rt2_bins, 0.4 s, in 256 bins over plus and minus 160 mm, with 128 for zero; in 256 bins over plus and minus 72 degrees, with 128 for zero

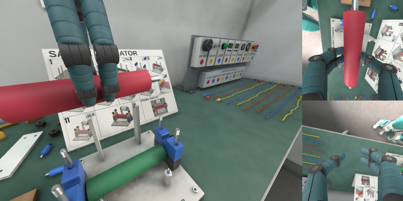R 388 -381 276, 1 0 -100, -71 70 0, 34, tips 0 -26 145, 12 25 147, -12 25 147. L 336 78 222, 0 -1 -100, 82 57 -1, 31, tips 0 24 145, 12 -24 146, -12 -24 146. Base. Head 0 26. Camera 200 0 266, 90 0 -44, 0 -100 0

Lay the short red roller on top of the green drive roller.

0 128 128 128 128 128 128 187 128 128 128 128 128 128 128 128 128 128 128 128 128 128 128 222 128 128 128 128 128 128 128 128 128 128 135 122 128 128
